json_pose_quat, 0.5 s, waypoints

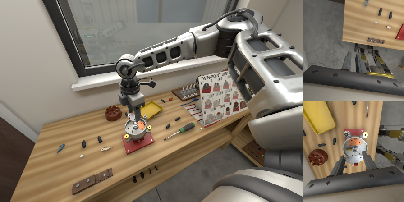R 431 -112 188, 0 0 -100, -99 -17 0, 52. L 330 300 290, 0 -1 -100, -9 -100 1, 14. Base. Head -27 38. Camera 117 -38 505, 71 -35 -61, -45 -89 0
{"right": {"position": [0.431, -0.112, 0.188], "rotation": [0.002, -0.764, 0.645, 0.000], "gripper": 0.052}, "left": {"position": [0.330, 0.300, 0.290], "rotation": [0.003, 0.999, -0.043, 0.002], "gripper": 0.014}, "base": [0.000, 0.000, 0.000], "head": [-0.465, 0.662]}

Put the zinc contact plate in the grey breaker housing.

{"right": {"position": [0.425, -0.094, 0.143], "rotation": [0.001, -0.727, 0.687, 0.000], "gripper": 0.042}, "left": {"position": [0.329, 0.300, 0.290]}}
